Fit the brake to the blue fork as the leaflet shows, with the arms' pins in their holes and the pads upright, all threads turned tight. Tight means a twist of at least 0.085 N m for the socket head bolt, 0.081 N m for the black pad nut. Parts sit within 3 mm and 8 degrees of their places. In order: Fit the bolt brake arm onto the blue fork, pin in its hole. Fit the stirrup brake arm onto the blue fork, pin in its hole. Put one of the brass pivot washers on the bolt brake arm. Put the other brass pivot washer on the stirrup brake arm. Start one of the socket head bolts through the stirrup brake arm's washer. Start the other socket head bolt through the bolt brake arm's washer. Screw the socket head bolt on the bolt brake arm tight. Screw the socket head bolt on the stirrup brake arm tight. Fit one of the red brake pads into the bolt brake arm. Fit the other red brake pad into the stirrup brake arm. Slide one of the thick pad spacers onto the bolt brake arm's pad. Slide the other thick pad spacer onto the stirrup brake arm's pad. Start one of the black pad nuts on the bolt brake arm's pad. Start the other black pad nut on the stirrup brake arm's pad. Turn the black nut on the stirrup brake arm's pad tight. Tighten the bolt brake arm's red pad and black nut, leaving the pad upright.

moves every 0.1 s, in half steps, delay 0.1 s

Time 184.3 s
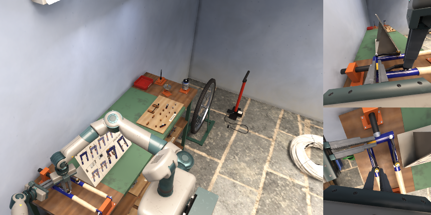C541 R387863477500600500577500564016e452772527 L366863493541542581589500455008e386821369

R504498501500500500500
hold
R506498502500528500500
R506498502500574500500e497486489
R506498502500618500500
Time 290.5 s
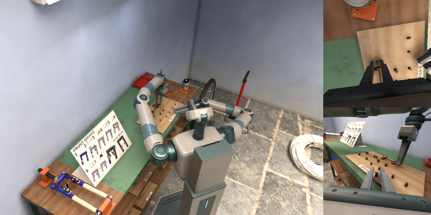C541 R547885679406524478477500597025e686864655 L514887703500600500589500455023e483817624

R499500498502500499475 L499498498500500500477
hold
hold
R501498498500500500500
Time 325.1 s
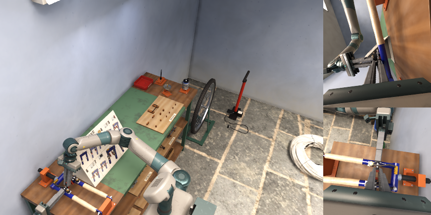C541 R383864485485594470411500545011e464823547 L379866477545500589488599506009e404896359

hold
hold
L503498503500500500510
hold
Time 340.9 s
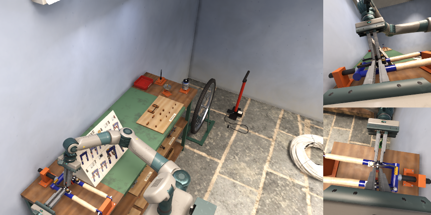C541 R383864485485594470411500545011e464823547 L380865478545500589588517455011e398883350

L504504501562500625500e517540532
L502502501562500625500
L501502502562500625500
L501502502562498625500
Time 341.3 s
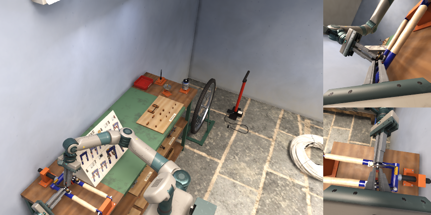C541 R383864485485594470411500546011e464823546 L380865478546499589548585476010e401891355

L501502502560498620500
L501500504545498587500
L501500504522498546500
hold
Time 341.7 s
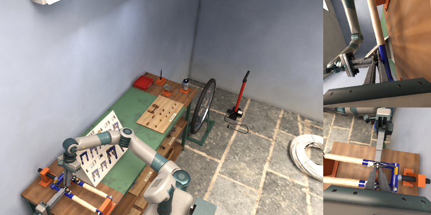C541 R383864485485594471411500545011e464823546 L380866477546500589488599506010e404896361

hold
L501498502500500500500
hold
hold
R504498501498500501510 L501498504500498500510
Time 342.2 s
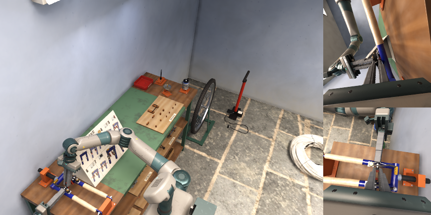C541 R383864485485594471411500545011e464823546 L380866477546500589484598508010e405897361

R504498501498500501503 L501498504500498500508
L503502505498500499500
hold
L503502505494500492500
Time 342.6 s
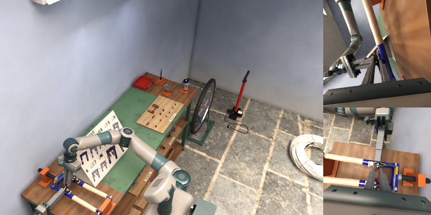C541 R383864485484594470411500545014e464823547 L380865477546500589484598508018e405897361

L503502505477498458500
L503500505458500418500e486476477
L505500504444500389500
L508498500437502377500
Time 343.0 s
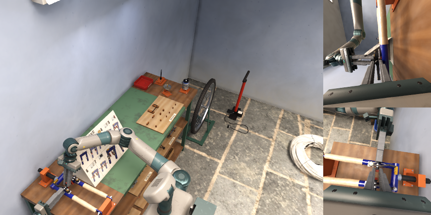C541 R383864485484594470411500545014e464823547 L379865478545499589513599494018e404895360

L512500502434502373500
L512502502434502372500
L511502503434502372500
L508500502434502372500
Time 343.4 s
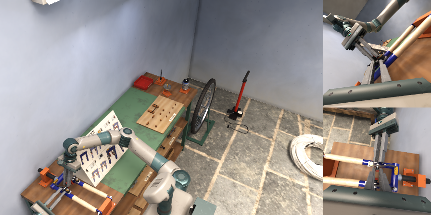C541 R383864485484594470411500545014e464823547 L379866478545500589574557463018e401889354

L505496504436502372500e479450479
L505494504436500372500
L505494504436500374500
L505496504438500375500
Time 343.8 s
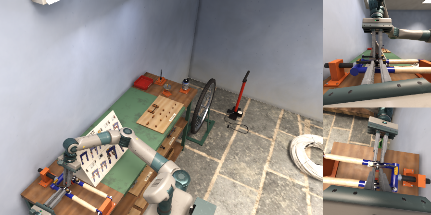C541 R383864485484594470411500545014e465823547 L379866478545500589586475456018e397881349

L504498501437500377500
L504498501436500374500
L504502499436500374500
L504504499436500374500e483448488
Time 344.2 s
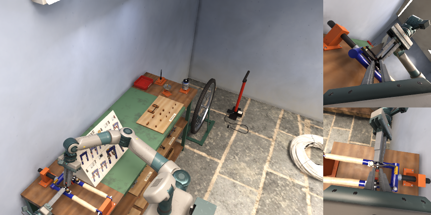C541 R383864485484594470411500545014e465823547 L379865478545499589541412478018e395873346

L507504498435500376500
L504502499435500376500
L504500499435502376500
L504504499440502382500
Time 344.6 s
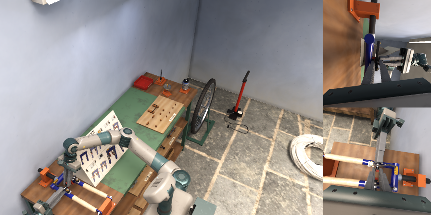C541 R383864485484594470411500545014e465823547 L379865478545499589469406515017e392864344

L507504496456502416500
R502498501500500500486 L510504495475502453483
L512502493
R502498501
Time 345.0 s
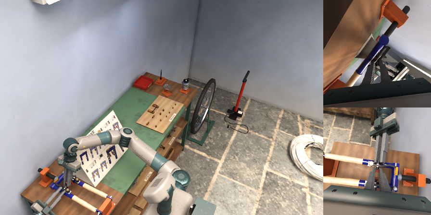C541 R383864485485594470411500545011e465823547 L379866479544499590434432532010e391859343

hold
L507496496501504504500
L507496496519504541500
L506496495540502583500
